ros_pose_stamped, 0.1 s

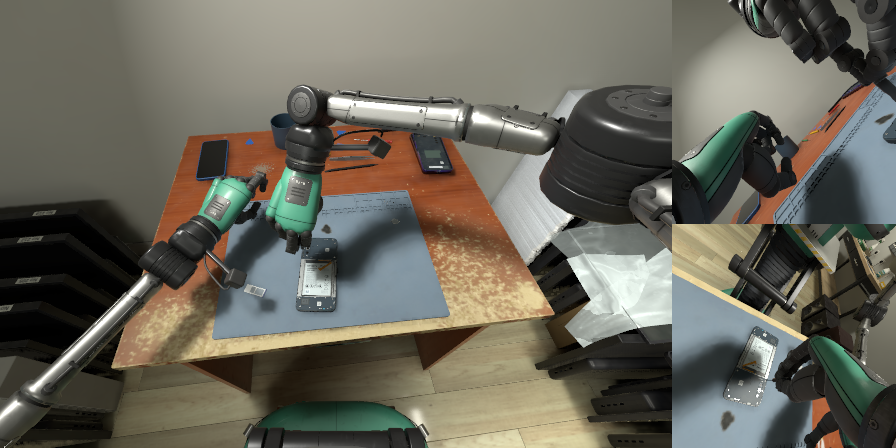R 432 57 841, 13 10 -99, -97 21 -10, 0, tips 12 38 124, 21 48 122, 4 55 123, -9 33 67, -19 34 62. L 550 158 824, 73 -26 -63, -52 38 -76, 10, tips 17 -29 107, 18 -65 108, 6 -43 74, -10 -40 66, -21 -40 60. Base. Head 0 44. Camera 148 0 1258, 60 0 -80, 0 -100 0
right_pose: {position: {x: 0.4318, y: 0.0572, z: 0.8408}, orientation: {x: -0.627, y: 0.775, z: -0.002, w: 0.079}}
right_gripper: {position: 0.0000}
right_thumb: {thumb_x: 0.0121, thumb_y: 0.0383, thumb_z: 0.1244}
right_index: {index_x: 0.0206, index_y: 0.0479, index_z: 0.1224}
right_middle: {middle_x: 0.0041, middle_y: 0.0547, middle_z: 0.1231}
right_ring: {ring_x: -0.0088, ring_y: 0.0326, ring_z: 0.0672}
right_little: {little_x: -0.0193, little_y: 0.0341, little_z: 0.0624}
left_pose: {position: {x: 0.5497, y: 0.1580, z: 0.8242}, orientation: {x: -0.450, y: 0.784, z: -0.326, w: 0.279}}
left_gripper: {position: 0.0104}
left_thumb: {thumb_x: 0.0173, thumb_y: -0.0289, thumb_z: 0.1066}
left_index: {index_x: 0.0178, index_y: -0.0654, index_z: 0.1081}
left_middle: {middle_x: 0.0059, middle_y: -0.0432, middle_z: 0.0739}
left_ring: {ring_x: -0.0097, ring_y: -0.0399, ring_z: 0.0658}
left_little: {little_x: -0.0209, little_y: -0.0395, little_z: 0.0595}
base: {forward: 0.0000, left: 0.0000, turn_left: 0.000}
head: {pan: 0.003, tilt: 0.766}

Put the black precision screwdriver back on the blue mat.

right_pose: {position: {x: 0.4318, y: 0.0574, z: 0.8407}, orientation: {x: -0.626, y: 0.776, z: -0.002, w: 0.079}}
right_gripper: {position: 0.0004}
right_thumb: {thumb_x: 0.0110, thumb_y: 0.0461, thumb_z: 0.1217}
right_index: {index_x: 0.0203, index_y: 0.0466, index_z: 0.1220}
right_middle: {middle_x: 0.0047, middle_y: 0.0490, middle_z: 0.1203}
right_ring: {ring_x: -0.0090, ring_y: 0.0326, ring_z: 0.0668}
right_little: {little_x: -0.0183, little_y: 0.0342, little_z: 0.0626}
left_pose: {position: {x: 0.5497, y: 0.1582, z: 0.8241}, orientation: {x: -0.450, y: 0.784, z: -0.326, w: 0.279}}
left_gripper: {position: 0.0103}
left_thumb: {thumb_x: 0.0173, thumb_y: -0.0284, thumb_z: 0.1068}
left_index: {index_x: 0.0178, index_y: -0.0647, index_z: 0.1080}
left_middle: {middle_x: 0.0058, middle_y: -0.0433, middle_z: 0.0741}
left_ring: {ring_x: -0.0097, ring_y: -0.0403, ring_z: 0.0651}
left_little: {little_x: -0.0207, little_y: -0.0395, little_z: 0.0597}
base: {forward: 0.0000, left: 0.0001, turn_left: 0.000}
head: {pan: 0.004, tilt: 0.766}
